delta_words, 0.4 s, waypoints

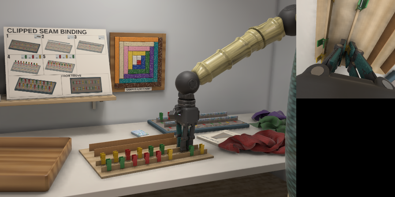R 142 388 1137, 0 100 0, -45 0 89, 11. Base. Camera 1200, 0 19 98, 100 -2 0

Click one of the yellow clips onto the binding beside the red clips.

R up 36 away 3 close 11 B500500500
